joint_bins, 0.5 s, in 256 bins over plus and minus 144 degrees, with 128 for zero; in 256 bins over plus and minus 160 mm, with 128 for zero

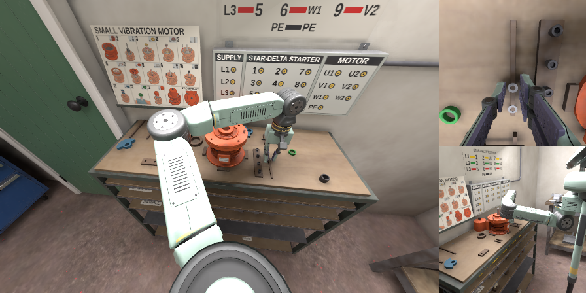R joints -38 101 82 106 77 94 108, 686 -133 40, 0 1 -100, -4 100 1, 22. Torso joints 618. Base. Head 9 43. Camera 238 13 493, 72 11 -68, 15 -99 0

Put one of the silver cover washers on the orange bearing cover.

128 128 128 128 128 128 128 25 128 128 128 128 128 128
